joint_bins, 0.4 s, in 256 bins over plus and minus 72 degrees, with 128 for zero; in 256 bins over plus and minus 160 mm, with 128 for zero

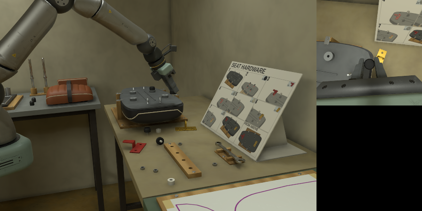R joints 35 37 21 89 -27 27 19, 683 -231 167, 49 -17 -86, -33 -94 0, 25. Torso joints 508. Base. Camera -273 -1050 418, 70 67 -25, 68 -73 -4

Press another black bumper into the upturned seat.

114 136 133 111 124 139 128 1 128 128 128 128
